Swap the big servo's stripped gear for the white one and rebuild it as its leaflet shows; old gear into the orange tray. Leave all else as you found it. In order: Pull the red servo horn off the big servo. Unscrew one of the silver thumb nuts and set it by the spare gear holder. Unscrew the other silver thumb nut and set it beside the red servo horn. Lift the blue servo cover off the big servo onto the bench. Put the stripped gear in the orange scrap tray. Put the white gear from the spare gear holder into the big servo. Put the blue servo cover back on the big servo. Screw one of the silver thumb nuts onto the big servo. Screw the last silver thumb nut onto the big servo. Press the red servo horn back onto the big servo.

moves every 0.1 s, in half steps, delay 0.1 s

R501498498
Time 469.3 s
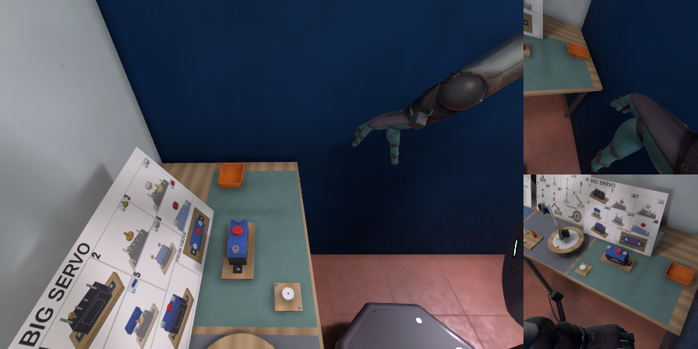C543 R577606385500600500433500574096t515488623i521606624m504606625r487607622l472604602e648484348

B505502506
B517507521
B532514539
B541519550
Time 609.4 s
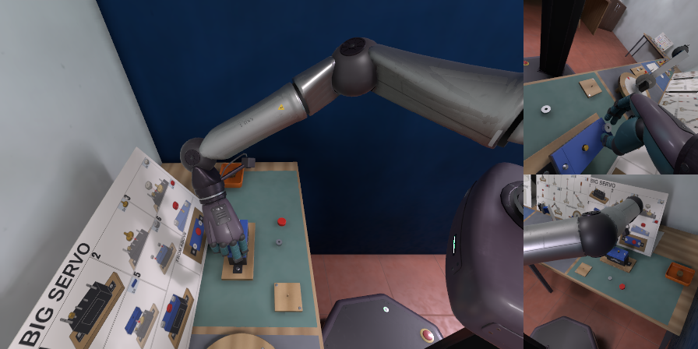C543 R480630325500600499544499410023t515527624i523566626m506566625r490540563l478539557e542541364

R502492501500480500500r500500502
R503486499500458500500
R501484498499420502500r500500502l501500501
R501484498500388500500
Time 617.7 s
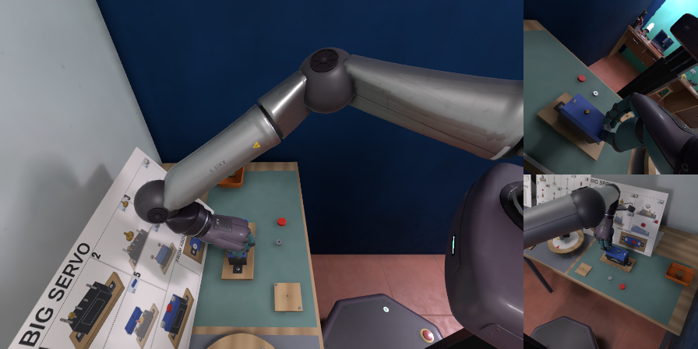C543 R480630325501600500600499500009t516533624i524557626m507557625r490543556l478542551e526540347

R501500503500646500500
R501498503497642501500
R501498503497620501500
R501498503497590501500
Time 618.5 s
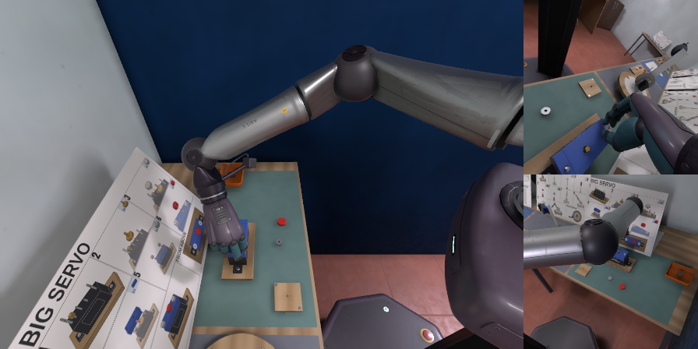C543 R480630326501600500541499409008t516534624i524555625m507559625r490543556l478542551e544544365

hold
Rt501510497i499495498m499495498
Rt499500500i500499500m500499500
Rt500498500i500502500m500502500
Rt500496500i499504500m501504500
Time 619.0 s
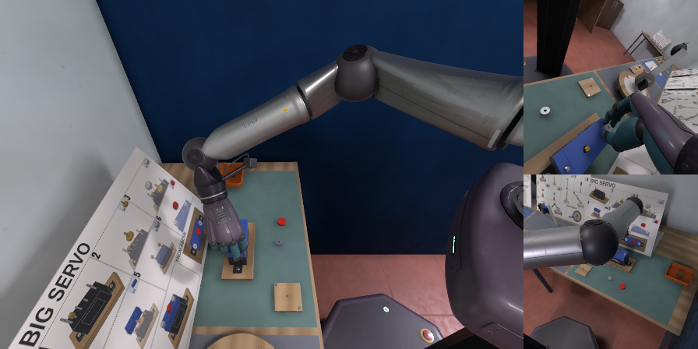C543 R480630325500600499541499409011t516532625i524557626m506559625r490543556l478542551e544544365

Rt500493499i500510499m500508499r500499502l500499501
Rt499493500i500510499m500507500r500498506l501497503
Rt499497500m500504500r500499504l501498505
Ri500502500r500499503
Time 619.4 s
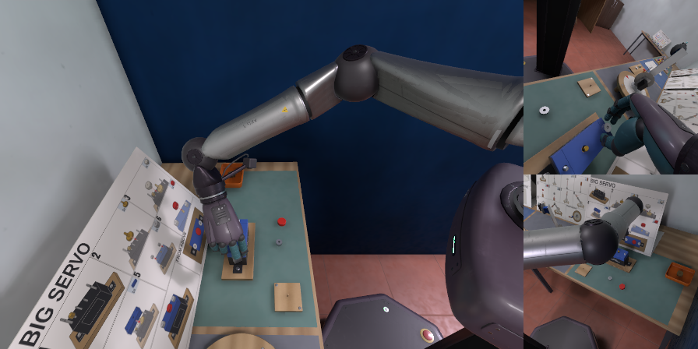C543 R480630325500600499541499409026t516526624i524567625m507567625r490541559l478540553e544544365

Rr500499505l500500502
Rl500501503
R502492501500498500500r500500504
R502480501500496500500l500500503
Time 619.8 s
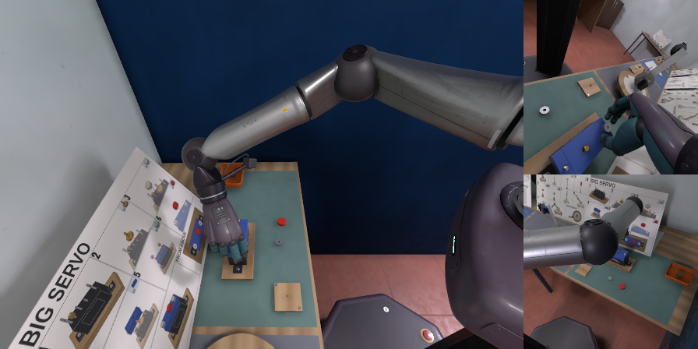C543 R480630325500600499541499409026t516526624i524567625m507567625r490540564l478540557e544544365

R509470504500478500500r500500501
R522470509500452500500
R540478519500420500500l501500501
R555484528500392500500
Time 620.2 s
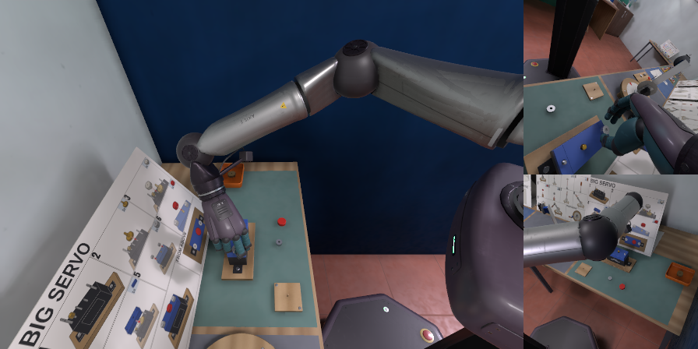C543 R482626327500600500556500417026t516526624i524567625m507567625r490540566l478539559e543542365

R567490536500374500500
R577494539501366498500
R576500541501364498500
R573508538501364498500e506464502
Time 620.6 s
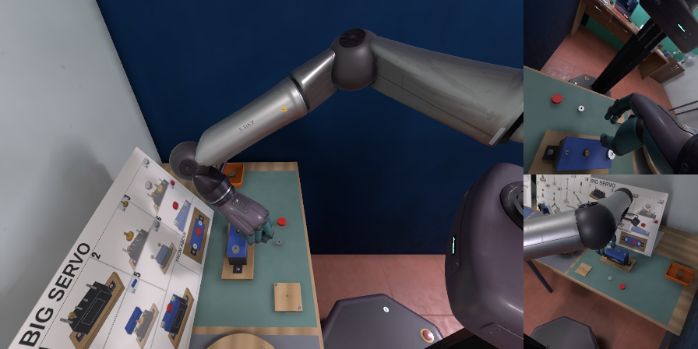C543 R492625332500600499596500474026t516526624i524567625m507567625r490540566l479539560e540537362

R566520535501364498500
R557530529503364499500
R546542524503364499500
R536552518503364499500
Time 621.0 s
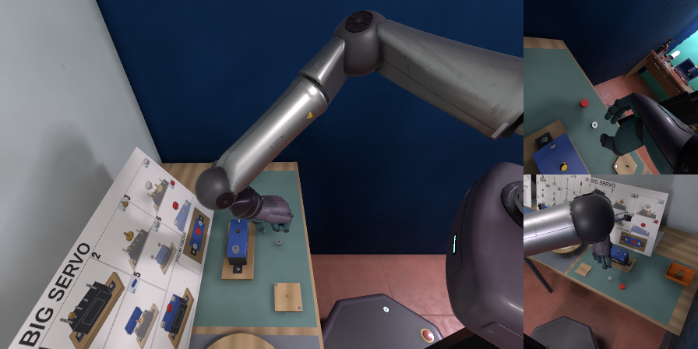C543 R503629338500600500586500550026t516526624i524567625m507567625r490540566l479539560e541531363

R528560512500366500500e503484499
R521564507500370500500e504492502
R515560504500386500500e504498502
R511552500500410500500e500500500
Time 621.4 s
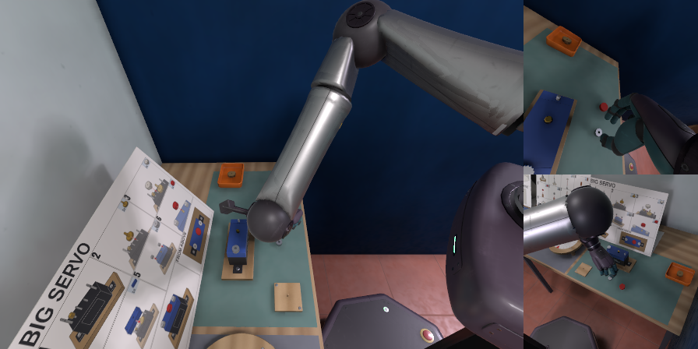C543 R507639341500600501527499596026t516526624i524567625m507567625r490540566l479539560e542527363

R507536499500440500500e500504500
R503518497
hold
hold
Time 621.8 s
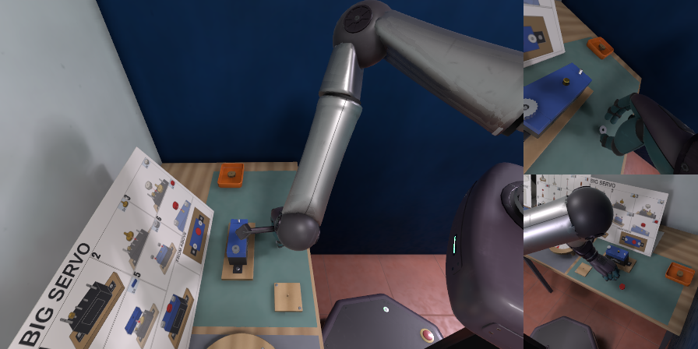C543 R508645341500600501493499600026t516526624i524567625m507567625r490540566l479539560e542527363

hold
R503510499
R503522499
R503530499
R503528499
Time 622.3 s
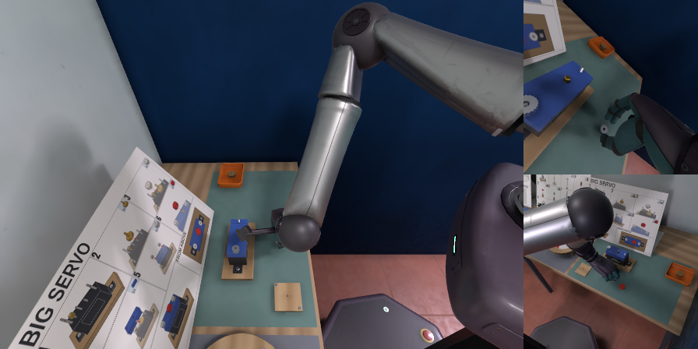C543 R508646341500600501493499600026t516526624i524567625m507567625r490540566l479539560e542529363

R503518499
hold
hold
Rt500504500i500496500m499495500
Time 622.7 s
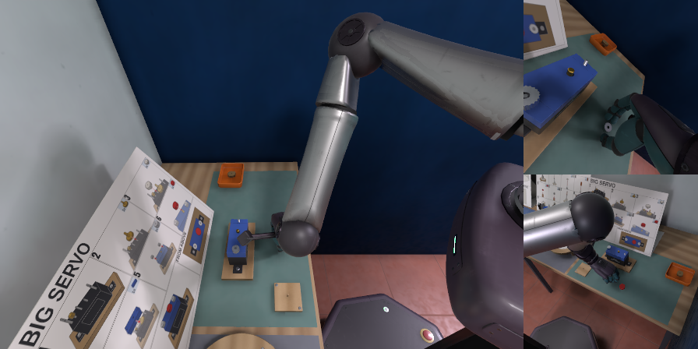C543 R508650340500600501493499600026t515527624i524567625m507567625r490540566l479539560e541531362

R502500501
Rm500495500
Rt500505500i500496500m500495500
R504500502t500505500i500496500m500496500
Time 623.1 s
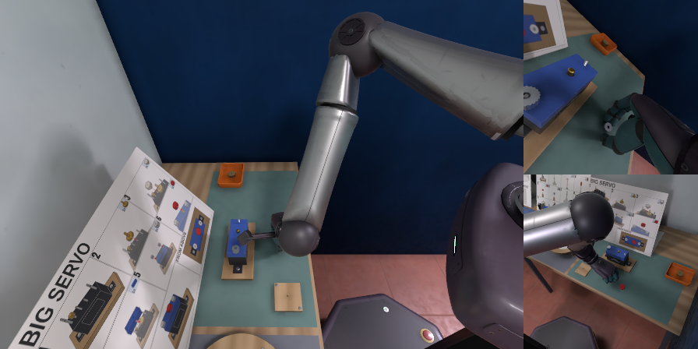C543 R508649340500600500493500600020t515528624i524563625m506562625r490540566l479539560e541531362

Rt500506500i500496500m500495500
Rt500506499i500496500m500495500
Rt500507499i500496500m500495500
Rt500502499i500496500m500500499
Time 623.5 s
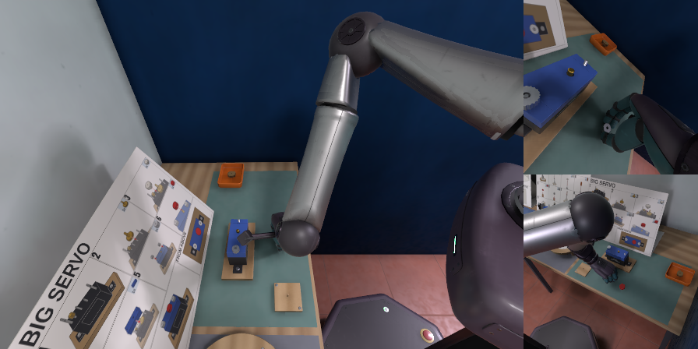C543 R508649340500600500493500600012t515530625i524559625m506557626r490540566l479539560e541531362

R502500501500498500500t500506499i499499500m500498499
R502490501500494500500t501514496i499496498m500495497r500501498l500500498
R502476501500484500500t502521493i498493497m499491496r500500497
R502448501502456501500t502521492i498491496m499490495l501500497
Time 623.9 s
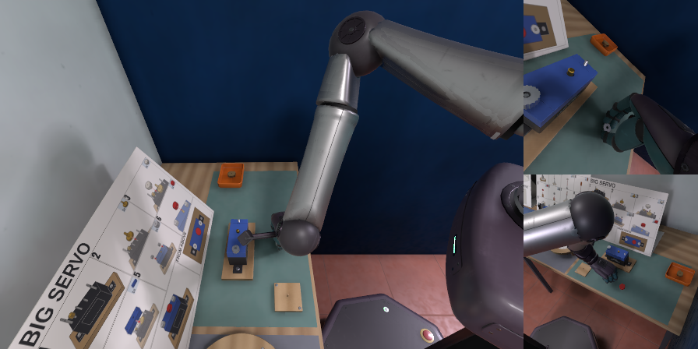C543 R508649340500600500491500600010t515532625i524558625m506556625r490540565l479540559e541531362

R499426502502426501500t501520493i498489496m499490495r500500497
R489406504499392502500r500500497l501501498e566372509
R478402506500372500500t501518494l500500498e589360510
R461410509500360500500m500491496r500500497l500500498e601370509
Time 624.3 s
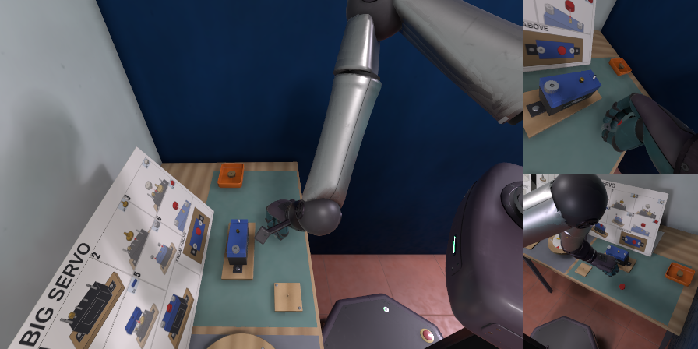C543 R506637341499600500448499586008t515534624i525559625m506555625r490540562l479540556e546517363

R445426511500354500500e597400507
R426450516499352502500i497489496r500501497l500501498
R414470522499352502500
R421488522500352500500
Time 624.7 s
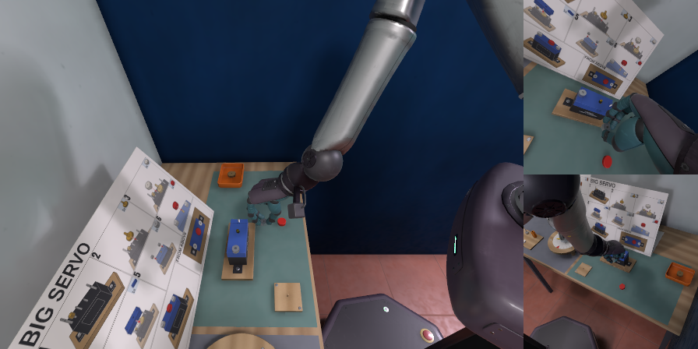C543 R495625342499600500402499518008t515534624i524558625m506555625r490540559l478540553e561498364

R437498521500352500500r500501498l500501498
R455502518500352500500e518618555
R469504517499354502500e485618535
R476504511499354502500r500501499e446610509
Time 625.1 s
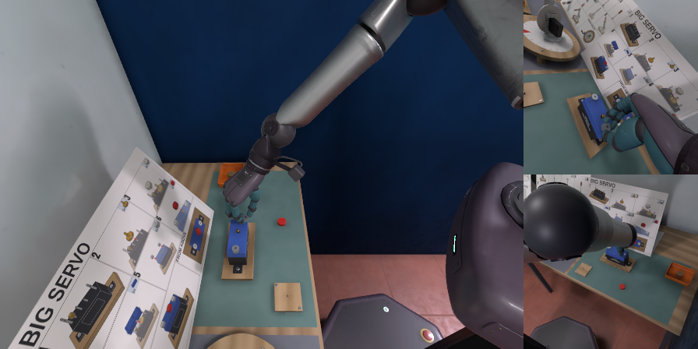C543 R485625345500600500423501437008t515534624i524559625m506555625r490541556l478542551e567510373

R480504507497354501500e415600485
R485504504498354499500
R488506502498354499500
R492506499498358499500
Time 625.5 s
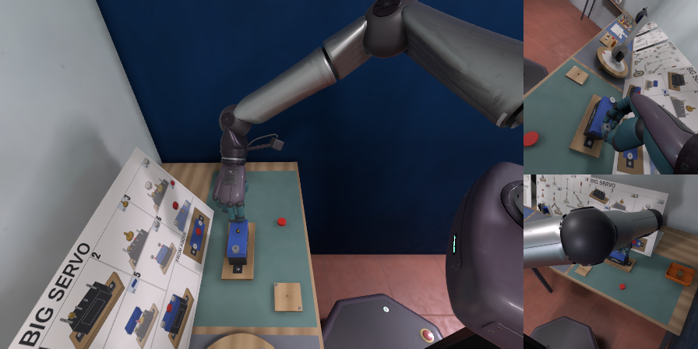C543 R482626347499600500497500400008t515534624i524559625m506555625r490542556l478542551e556526372

R494506498499366497500
R496504498499388497500
R499502497499416497500
R501500498501450498500
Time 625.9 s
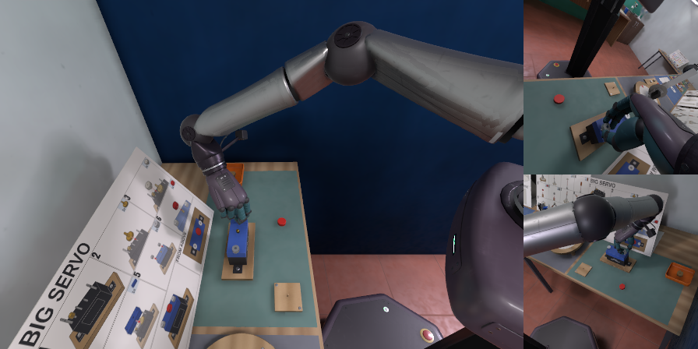C543 R480627347500600499566500425008t515534624i524559625m506555625r490542556l478542551e538534360

R501500498501476498500
hold
R503500499500498500500
R503500499
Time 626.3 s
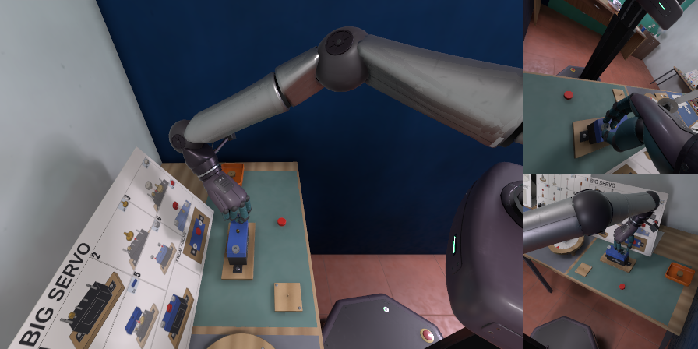C543 R480627347501600500577499436008t515534624i524559625m506555625r490542556l478542551e534535356

hold
R501500498
R502504496
R502508496i497488495m500492496r499501500
R502510496
R501512498
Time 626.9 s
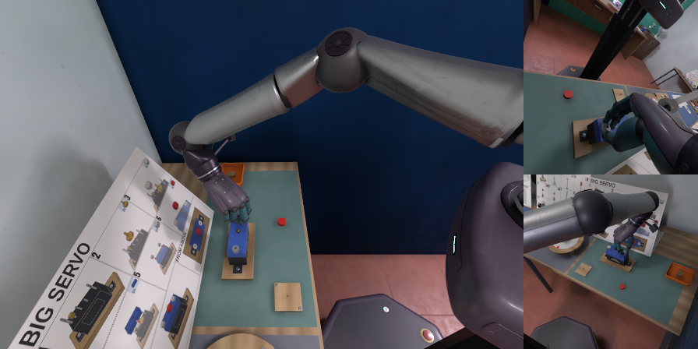C543 R480628346501600500577499436008t515534624i524559625m506555625r490542556l478542551e534535356

R503512499
R502510501
hold
R503502499
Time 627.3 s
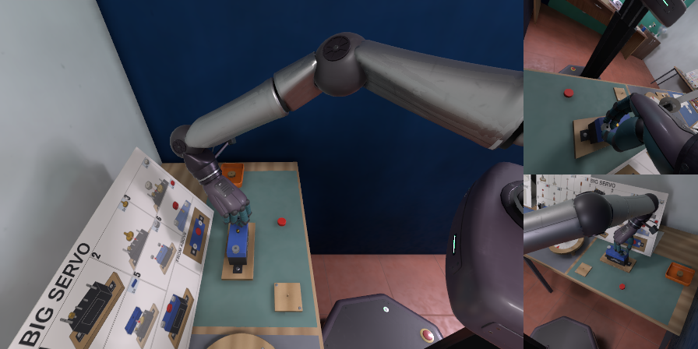C543 R480630346501600500577499436009t516533624i523558625m507555625r490543556l478542551e533537355

hold
hold
R502502501500520500500t500520493m499493497
R502502501500544500500
R502502501500584500500
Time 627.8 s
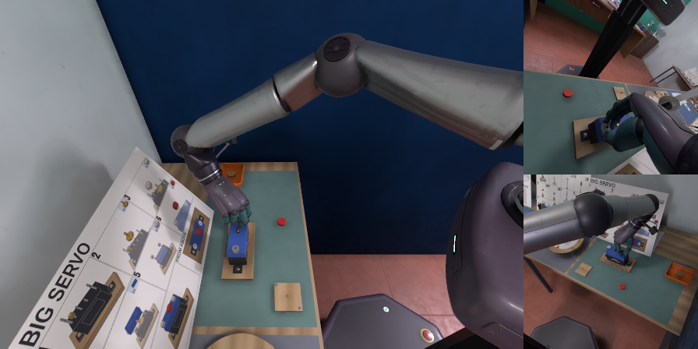C543 R480630346501600499573499432008t516533624i523558625m506555624r490543556l478542551e533537356

R502502501500618500500e583490570
R501500503499642502500
R501500503499650502500
R501500503499654502500
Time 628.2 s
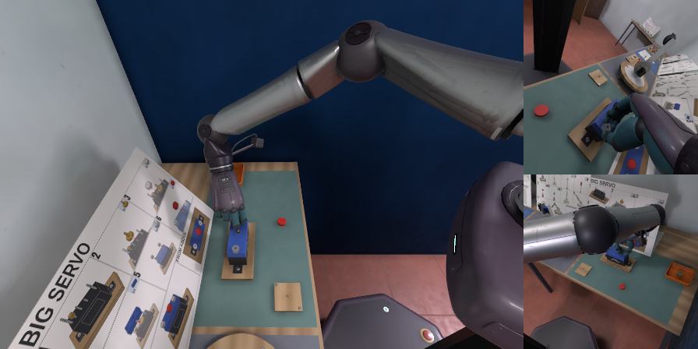C543 R480630347500600500516500401008t515533624i523558625m506555625r490543556l478542551e545535366

R502500501500654500500
R502500501499656502500
R502500501499654502500
R503500499497654501500
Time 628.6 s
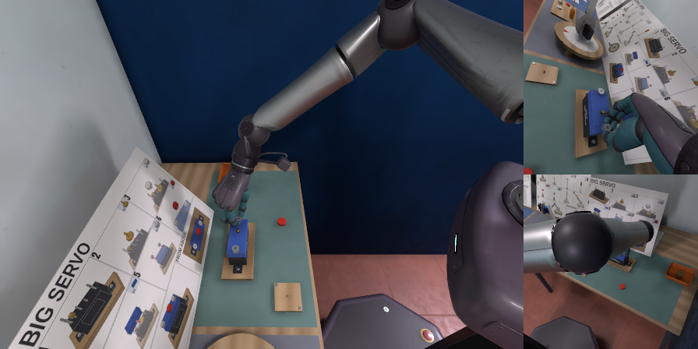C543 R480630347500600500433500425008t515533624i523558625m506554624r490543556l478542551e562524374

R503500499497654501500
R503500499499654502500e396398397
R506500501502654501500
R506500501503650499500t507522493i499492497m500494498e373444365
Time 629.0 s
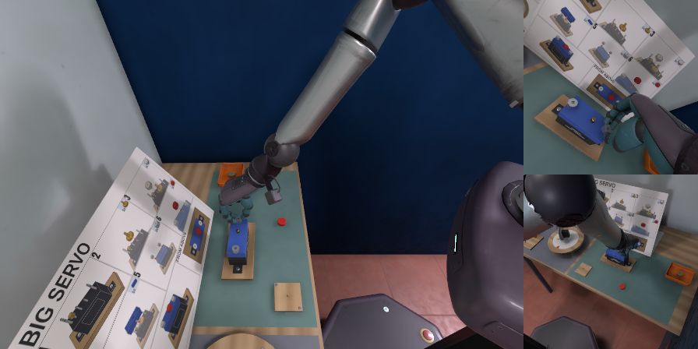C543 R480630347499600499400499505008t511532624i523556624m506554625r490543556l478542551e556506365

R508500501503646499500
R506498501503642499500e408496400
R506498501503642499500e427518427
R504500500501644498500
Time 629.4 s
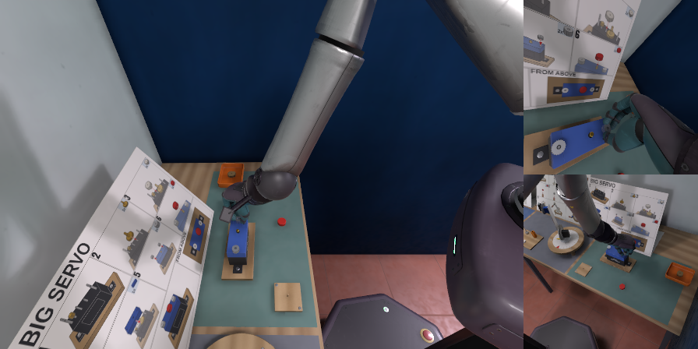C543 R480630347498600500437499578008t512532624i524556624m506555625r490543556l478542551e537499345

R505500498501648498500
R504500495499650497500t507522493
R504500495499652497500
R502500494498654499500
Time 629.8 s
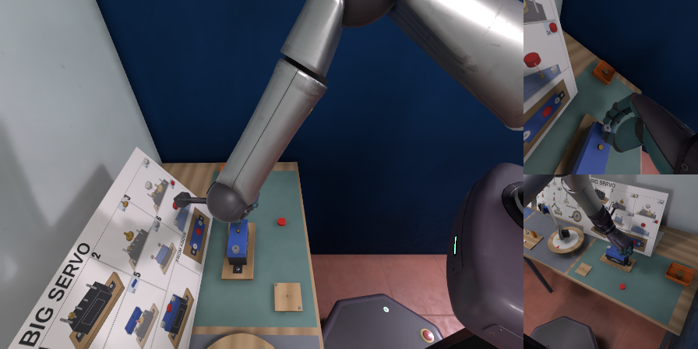C543 R481630347499600501518499598008t513532625i524556624m506555625r490543556l478542551e528506338

R502500496498654499500
R500500496498654499500e488598528
R501500498498654499500i497489496m500493496
R501500498500654500500
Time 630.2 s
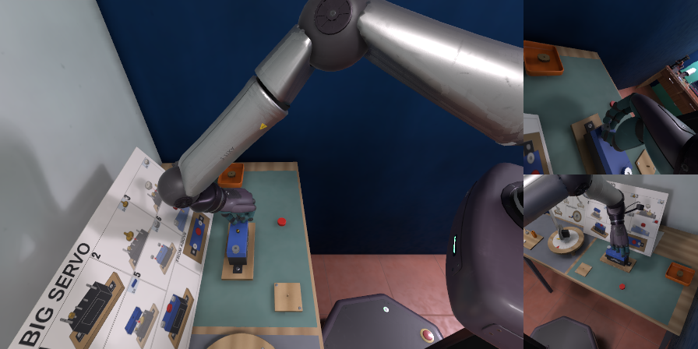C543 R481630346500600501588499548008t516534625i524558625m506555626r490543556l478542551e524519339

R500500500500654500500
R500500500500654500500e537558560
R502500501497654501500e564558589
R501500503497636501500t501519493i498487495
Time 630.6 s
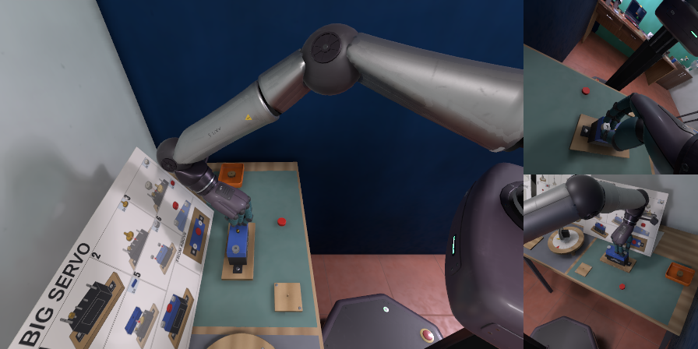C543 R480630346501600501592500462008t517533625i524559625m506554625r490543556l478542551e526532347

R501500503497606501500e576540581
R502500501500568500500
Re536522533
R503500499500514500500
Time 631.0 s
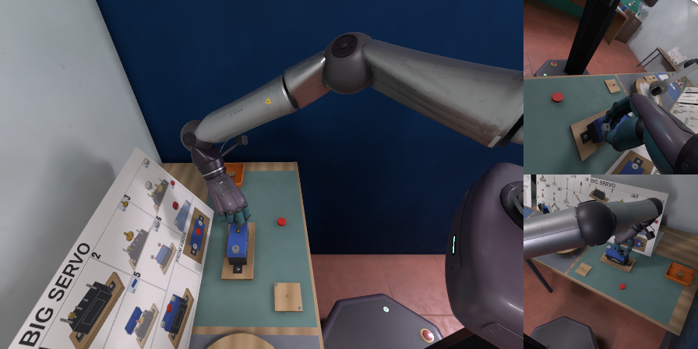C543 R480630346500600500556499417008t516533625i525558625m506555625r490543556l478542551e538538360

hold
hold
Ri497489496m499494497
Rt501509497i498495498m500497499
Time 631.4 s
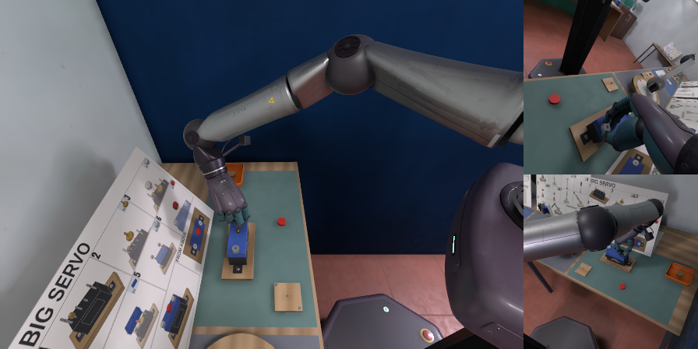C543 R480630346501600500553499415008t516533625i525558625m506555625r490543556l478542551e540539362

Rt500499500i500501500m500501500
R503498499t500498500i501502500m501503500
Rt500496500i501504500m500505500
Rt500494500i500507500m500511500r500499502l500499502
Ri499506500m500510500r501497504l501498503
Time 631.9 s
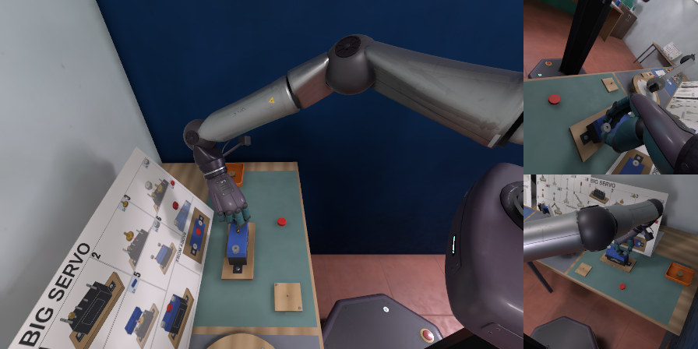C543 R480630346501600499553499415014t516530625i525560625m507557625r490543556l478542551e540539362

R502498501t500499499m500506500r500498506l501498505
Rt500502500r500499504l501499503
Rm500500501
Rr500500502l500500502
